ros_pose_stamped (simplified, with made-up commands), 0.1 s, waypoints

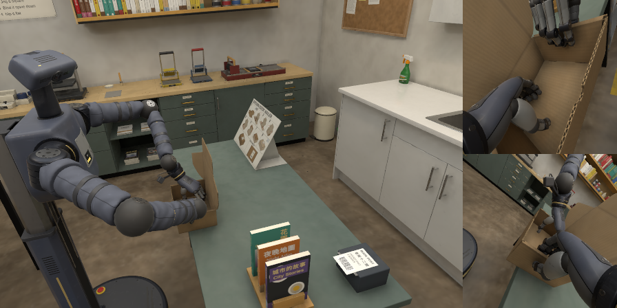R 448 -113 861, 0 26 -97, 0 97 26, 11, tips 16 36 123, 21 62 125, 4 63 125, -12 63 121, -27 62 109. L 476 47 817, 0 1 -100, -79 61 1, 54, tips 13 -13 124, 20 -86 125, 4 -79 125, -12 -82 122, -28 -84 109. Base. Camera 390 -1094 1664, 21 86 -47, 96 -27 -6
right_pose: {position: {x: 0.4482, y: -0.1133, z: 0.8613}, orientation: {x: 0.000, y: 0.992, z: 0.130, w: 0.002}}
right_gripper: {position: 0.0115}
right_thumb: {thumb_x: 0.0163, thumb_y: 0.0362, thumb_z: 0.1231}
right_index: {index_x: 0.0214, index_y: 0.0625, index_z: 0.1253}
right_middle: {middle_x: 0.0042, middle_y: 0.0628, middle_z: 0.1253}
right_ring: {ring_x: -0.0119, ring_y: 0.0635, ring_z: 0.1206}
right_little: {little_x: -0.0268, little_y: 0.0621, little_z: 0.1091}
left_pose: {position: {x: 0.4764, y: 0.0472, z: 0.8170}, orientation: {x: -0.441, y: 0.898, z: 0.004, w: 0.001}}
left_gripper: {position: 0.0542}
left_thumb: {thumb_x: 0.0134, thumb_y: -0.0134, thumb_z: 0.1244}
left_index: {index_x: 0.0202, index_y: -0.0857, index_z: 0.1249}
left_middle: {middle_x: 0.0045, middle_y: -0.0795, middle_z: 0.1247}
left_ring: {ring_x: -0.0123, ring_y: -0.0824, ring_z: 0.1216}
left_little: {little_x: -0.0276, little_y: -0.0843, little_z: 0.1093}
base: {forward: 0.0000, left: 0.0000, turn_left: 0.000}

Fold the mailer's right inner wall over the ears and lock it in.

right_pose: {position: {x: 0.4497, y: -0.1129, z: 0.8663}, orientation: {x: 0.000, y: 0.989, z: 0.145, w: -0.001}}
right_gripper: {position: 0.0010}
right_thumb: {thumb_x: 0.0190, thumb_y: 0.0647, thumb_z: 0.1092}
right_index: {index_x: 0.0204, index_y: 0.0465, index_z: 0.1194}
right_middle: {middle_x: 0.0045, middle_y: 0.0538, middle_z: 0.1216}
right_ring: {ring_x: -0.0119, ring_y: 0.0626, ring_z: 0.1205}
right_little: {little_x: -0.0273, little_y: 0.0605, little_z: 0.1086}
left_pose: {position: {x: 0.4726, y: 0.0515, z: 0.8027}, orientation: {x: -0.442, y: 0.897, z: 0.011, w: -0.003}}
left_gripper: {position: 0.0554}
left_thumb: {thumb_x: 0.0146, thumb_y: -0.0125, thumb_z: 0.1247}
left_index: {index_x: 0.0213, index_y: -0.0835, index_z: 0.1251}
left_middle: {middle_x: 0.0044, middle_y: -0.0793, middle_z: 0.1245}
left_ring: {ring_x: -0.0122, ring_y: -0.0820, ring_z: 0.1216}
base: {forward: 0.0001, left: 0.0000, turn_left: 0.001}
